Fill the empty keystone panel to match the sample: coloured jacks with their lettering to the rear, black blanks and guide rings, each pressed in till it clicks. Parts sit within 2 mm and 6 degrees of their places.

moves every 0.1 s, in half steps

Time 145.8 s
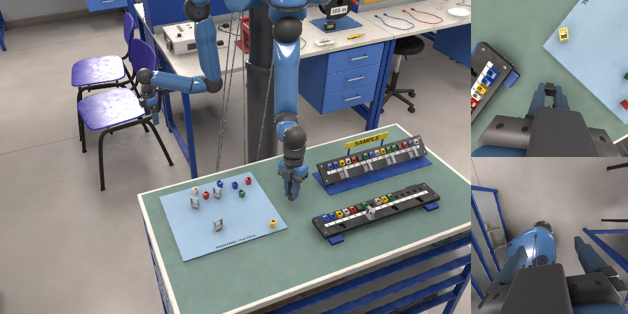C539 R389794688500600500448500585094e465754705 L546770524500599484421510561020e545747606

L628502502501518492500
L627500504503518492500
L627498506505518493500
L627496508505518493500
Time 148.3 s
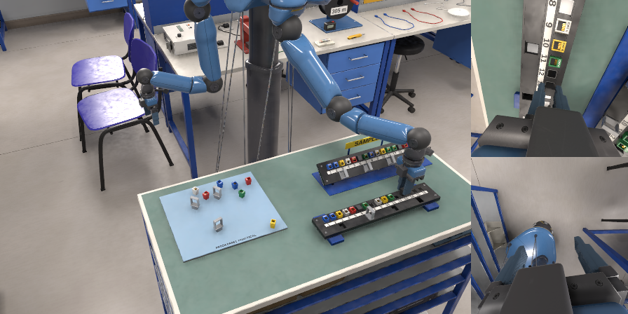C539 R389794688500600500448500585094e465754705 L645776534500600500462500593020e591723592

L500510500
L500510500
L500514500
L498516500
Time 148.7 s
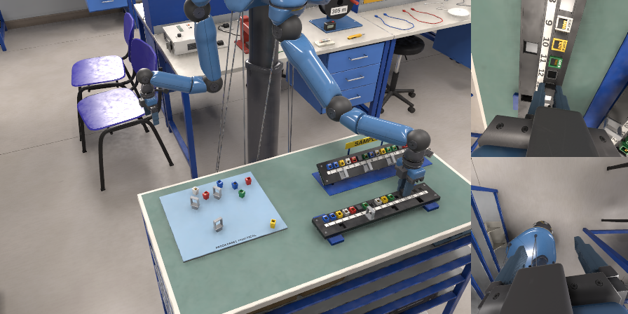C539 R389794688500600500448500585094e465754705 L646778534500600500463500593020e591723593

L498514498
L498512498
L498510500
L498516500
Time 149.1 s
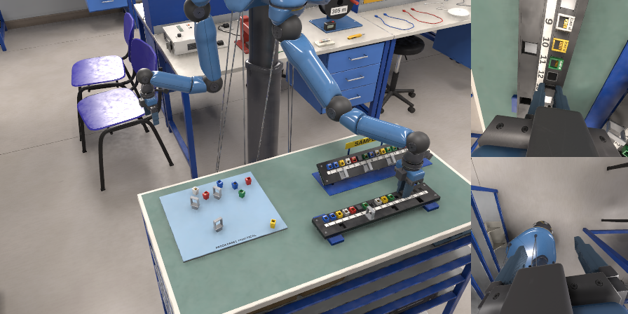C539 R389794688500600500448500585094e465754705 L646779534501600499462501593020e591723593

L498520500
L498526500
L498530498
L503502496500500500500
